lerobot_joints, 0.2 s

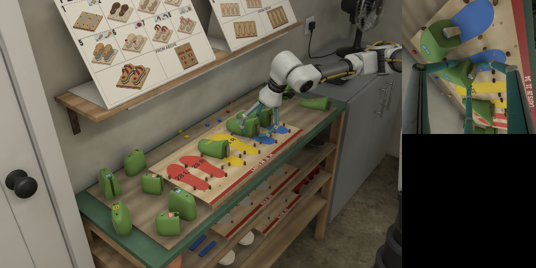R joints 68 48 -78 123 51 -84 -51, 599 -145 52, 37 5 -93, -54 82 -18, 60, tips 0 -40 198, 27 16 198, -34 19 199. Torso joints 319. Base. Camera -86 848 785, 59 -61 -53, -74 -67 -5
{"j1.pos": 68.2, "j2.pos": 47.9, "j3.pos": -78.4, "j4.pos": 123.1, "j5.pos": 51.5, "j6.pos": -83.9, "j7.pos": -51.3, "grip.pos": 34, "thumb_x.pos": 0.0, "thumb_y.pos": -39.7, "thumb_z.pos": 198.5, "index_x.pos": 26.7, "index_y.pos": 15.9, "index_z.pos": 198.2, "middle_x.pos": -33.5, "middle_y.pos": 19.2, "middle_z.pos": 198.9, "t1.pos": 318.6, "forward.pos": 0.0, "left.pos": 0.0, "turn_left.pos": 0.0}

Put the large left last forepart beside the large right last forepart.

{"j1.pos": 68.2, "j2.pos": 47.9, "j3.pos": -78.4, "j4.pos": 123.1, "j5.pos": 51.4, "j6.pos": -83.9, "j7.pos": -51.3, "grip.pos": 48, "thumb_x.pos": 0.0, "thumb_y.pos": -50.7, "thumb_z.pos": 199.5, "index_x.pos": 40.2, "index_y.pos": 23.1, "index_z.pos": 199.2, "middle_x.pos": -42.8, "middle_y.pos": 24.8, "middle_z.pos": 198.9, "t1.pos": 318.7, "forward.pos": 0.0, "left.pos": 0.1, "turn_left.pos": 0.0}
